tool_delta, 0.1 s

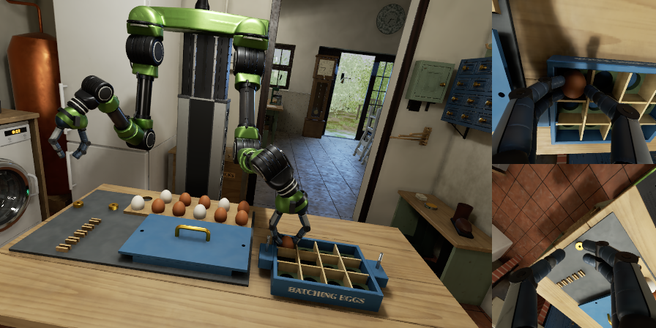R -554 321 868, -9 99 -11, 64 14 76, 25, tips 0 -22 145, 12 20 146, -12 20 146. L 172 437 676, 7 100 -1, 99 -7 -10, 28, tips 0 24 146, 12 -22 147, -12 -21 147. Base. Camera 501, 4 32 95, 99 -12 0

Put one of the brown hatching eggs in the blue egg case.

R500500500500500500501t500500500i500500500m500500500 L501500484500500500504t500501500i500497500m500497500 B500500500
